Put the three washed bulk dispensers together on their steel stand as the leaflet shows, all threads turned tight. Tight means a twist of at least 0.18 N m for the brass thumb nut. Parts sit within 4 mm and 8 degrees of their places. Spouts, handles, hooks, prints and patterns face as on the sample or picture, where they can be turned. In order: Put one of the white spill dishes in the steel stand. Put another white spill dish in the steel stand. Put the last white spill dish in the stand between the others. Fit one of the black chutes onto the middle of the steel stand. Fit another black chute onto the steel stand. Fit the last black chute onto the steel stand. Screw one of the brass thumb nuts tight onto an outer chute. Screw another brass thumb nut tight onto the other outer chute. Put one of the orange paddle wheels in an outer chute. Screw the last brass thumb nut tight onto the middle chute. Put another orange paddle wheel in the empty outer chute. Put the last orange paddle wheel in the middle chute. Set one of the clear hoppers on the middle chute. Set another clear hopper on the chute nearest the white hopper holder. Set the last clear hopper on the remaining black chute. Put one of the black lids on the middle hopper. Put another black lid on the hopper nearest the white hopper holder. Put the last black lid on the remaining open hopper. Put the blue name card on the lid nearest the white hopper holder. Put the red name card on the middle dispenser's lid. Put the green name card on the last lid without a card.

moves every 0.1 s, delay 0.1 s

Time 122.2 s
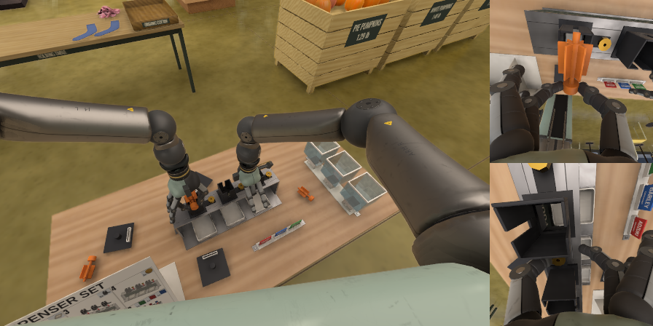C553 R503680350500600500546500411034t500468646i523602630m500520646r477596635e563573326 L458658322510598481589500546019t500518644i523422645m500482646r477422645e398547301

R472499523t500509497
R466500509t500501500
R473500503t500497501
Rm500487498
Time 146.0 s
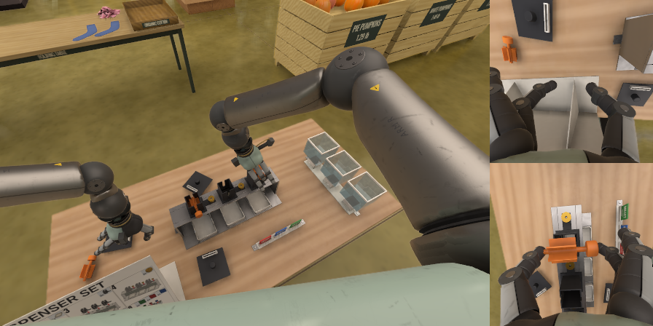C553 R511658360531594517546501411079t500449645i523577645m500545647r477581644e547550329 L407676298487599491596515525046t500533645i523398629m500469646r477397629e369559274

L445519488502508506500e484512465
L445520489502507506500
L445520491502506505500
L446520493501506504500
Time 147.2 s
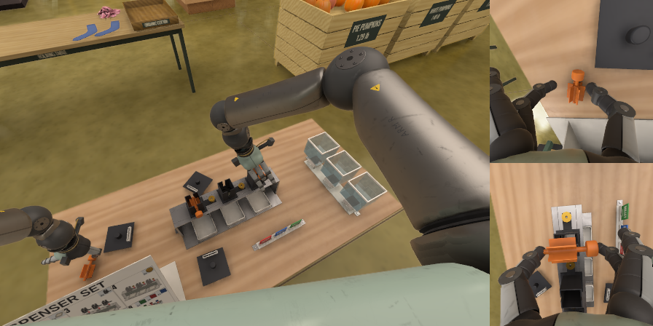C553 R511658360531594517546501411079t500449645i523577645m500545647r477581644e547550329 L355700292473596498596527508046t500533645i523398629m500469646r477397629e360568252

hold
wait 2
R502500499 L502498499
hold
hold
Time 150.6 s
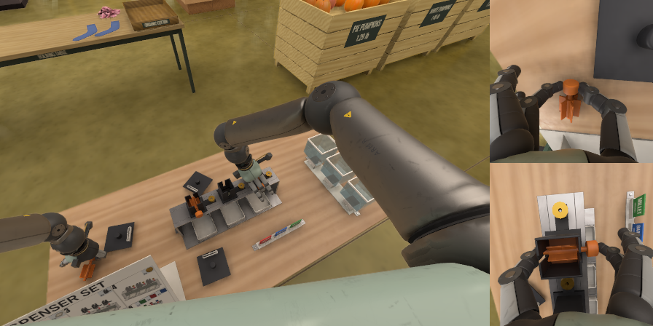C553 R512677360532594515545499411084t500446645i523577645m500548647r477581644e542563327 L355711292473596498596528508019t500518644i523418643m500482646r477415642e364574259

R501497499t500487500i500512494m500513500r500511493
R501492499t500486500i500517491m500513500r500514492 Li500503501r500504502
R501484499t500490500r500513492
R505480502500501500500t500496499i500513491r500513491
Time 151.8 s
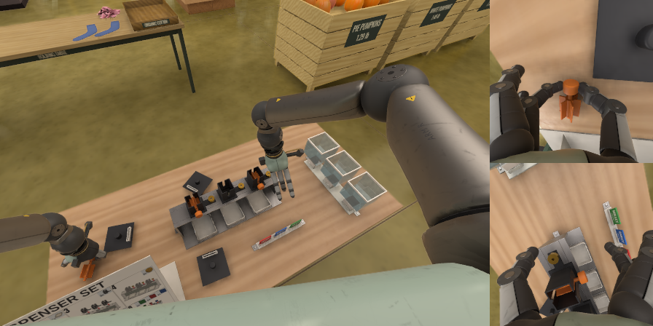C553 R536668359527596502511499401107t500436645i523602629m500561647r477601630e568557329 L355711292472596499596528508019t500518644i523422645m500482646r477420645e364574259

R507502494
hold
R501499500
hold
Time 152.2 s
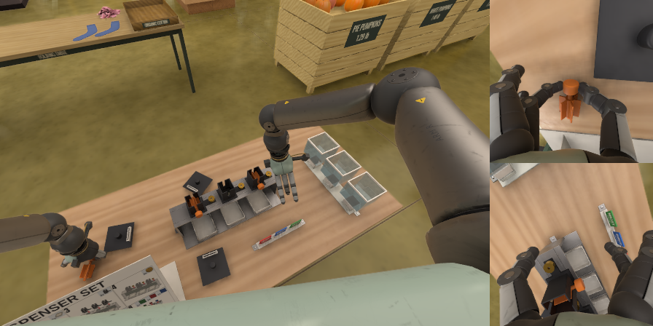C553 R539669357527596501508499400107t500437645i523602629m500561647r477602629e573558328 L355711292473596498596527508019t500518644i523422645m500482646r477420645e364574259

hold
hold
R502500499
hold
hold
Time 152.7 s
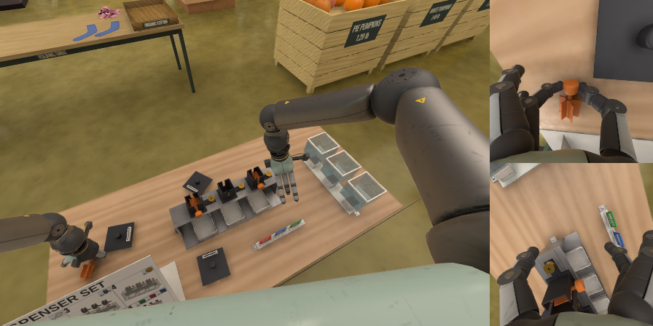C553 R539670358527596501508499400107t500437645i523602629m500561647r477602629e573558328 L355711292473596499596528508019t500518644i523422645m500482646r477420645e364574259

hold
Rt500499500i500499501r500499501
Rt500496500i500493506m500504500r500492506
Rt500492500i500482512m500508500r500482512
Rt500490500i500475515m500511500r500475515
Rt500491500i500478512m500509500r500478512
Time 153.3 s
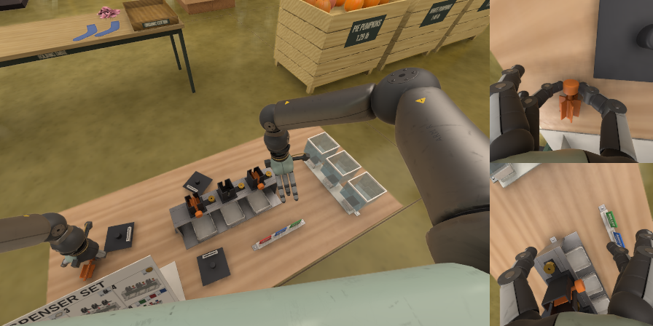C553 R539670358527596501508499400117t500432645i523592637m500567647r477592637e573558328 L355711292473596498596528508019t500518644i523422645m500482646r477420645e364574259

Ri500486507
hold
hold
hold
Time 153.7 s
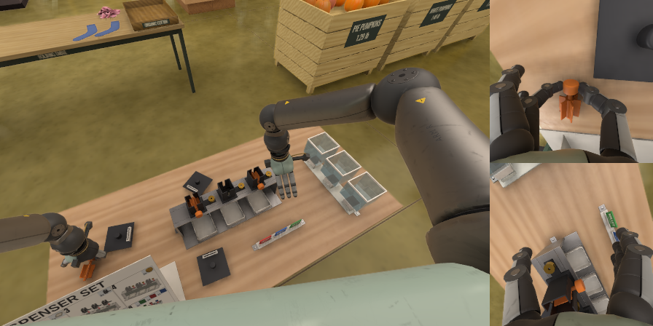C553 R539670358527596501508499400126t500425645i523575646m500574647r477574646e573558328 L355711292473596498596528508019t500518644i523422645m500482646r477420645e364574259

R516496498500504501500t500503500i500496501m500496500r500495501 L501486500500497500500
R532492497500508502500t500505500i500494500m500495500r500494500e527490495 L503471500500493500500
R545489496500512503500e540490490 L511458502500486500500
R553488495501516504500t500501500i500501500m500501500r500500501e549491484 L520451505500480500500
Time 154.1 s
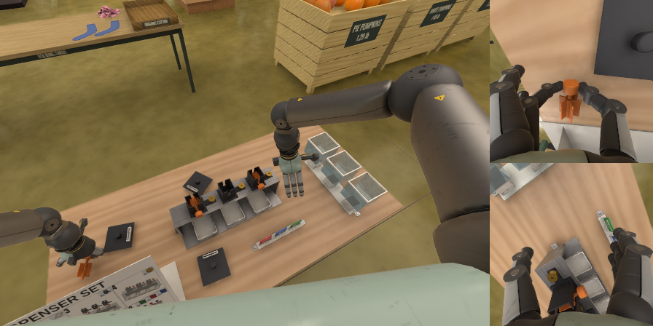C553 R548667357525597499500499400124t500428645i523570647m500570647r477569647e580555327 L356703292473596496595527515019t500518644i523422645m500482646r477420645e363571256

R558487495501521505500t500505502i500498501m500498501r500497501 L529450510500476501500
R558488495501525505500t500500499i500499500m500499500r500499500 L537454512499473501500
R558488495502528506500t500502501i500498500m500499500r500499500 L543459515499469500500
R557488496503530506500t500510502i500495501m500496501r500496501 L545465516499467500500
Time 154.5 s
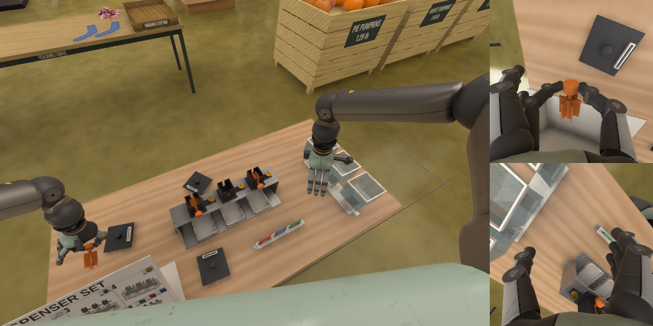C553 R572663355516598494466500406120t500431646i523568647m500568647r477567647e602553318 L369683297476596487582527550019t500518644i523422645m500482646r477420645e361564257

R558489495504530506500t500519503i500491502m500491502r500491502 L545470515499466500500e514495532
R558491494505529505500t500519503 L544475514499465500500e516490534
R558493493505527504500t500494498i500503499m500503499r500503499 L543479513500464500500e516485532
R557496494504524503500m500506498r500507498e524501468 L541481513500464500500e515485527
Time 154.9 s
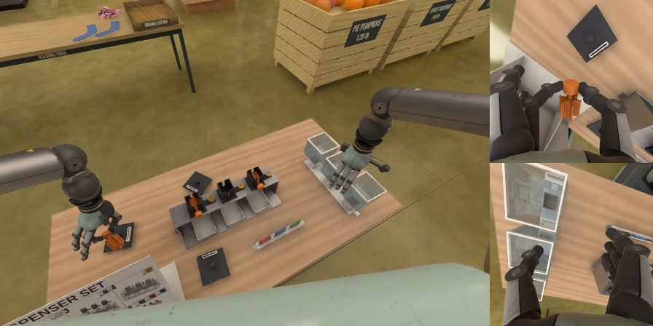C553 R597658353505600496429500430098t500446649i523560649m500561649r477560649e623552301 L388670304486596476547528584019t500518644i523422645m500482646r477420645e365561268

R552503495503519502500t500485496e517501477 L538483513500464500500e514487523
R541510496503513501500 L536485513500465500500e512489519
R527515497502509500500 L536487512500465499500e508493514
R514517497501507500500 L535488511500465499500e505498509
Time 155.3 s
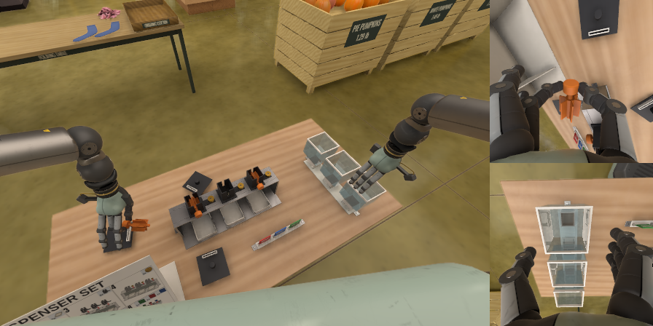C553 R618661352501600499413500450119t500431645i523567647m500568647r477567647e631553289 L405663310499596473498527596019t500518644i523422645m500482646r477420645e370555278

R505511498t500499500 L535489511500464499500
L536489511500465500500
L537489510500465500500
L537490510500465500500
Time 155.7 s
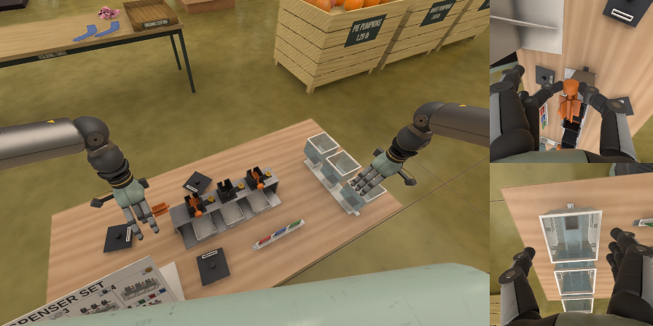C553 R620665352501600500411501454120t500430645i523567647m500568647r477567647e632555289 L421658315513596476449528582019t500518644i523422645m500482646r477420645e372555280

L539490511500464499500
L540490513501465499500
L543491513501465500500e508505510
L546492513500465500500e513505515
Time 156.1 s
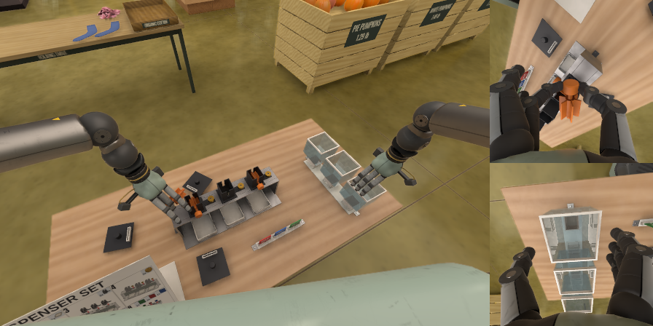C553 R620665352501600500411501454120t500430645i523567647m500568647r477567647e632554289 L439654321524596487415528544019t500518644i523422645m500482646r477420645e373558281

L550492515500465500500
L553493516501466500500
L556495516501468500500
L556497516501471499500
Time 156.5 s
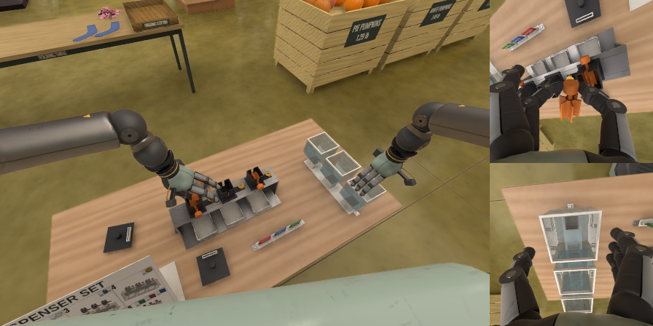C553 R620665352501600500411501454120t500430645i523567647m500568647r477567647e632555289 L462652329527596501404527496019t500518644i523422645m500482646r477420645e381561289

L552503516501475499500
L546507514500479500500
L532513509500484500500
L518516505501489500500
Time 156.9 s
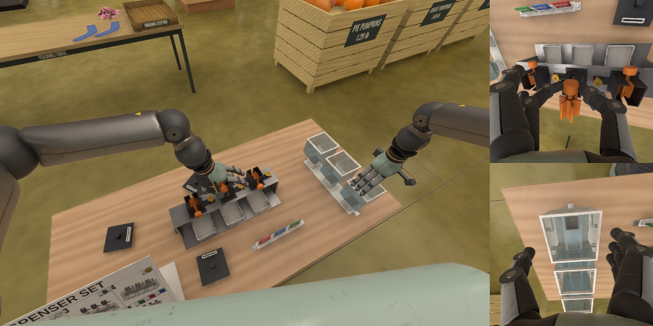C553 R620665352501600500411501454120t500430645i523567647m500568647r477567647e631555289 L484654336525596510411527463019t500518644i523422645m500482646r477420645e397567301

L506511501501494499500
hold
L498499498
hold
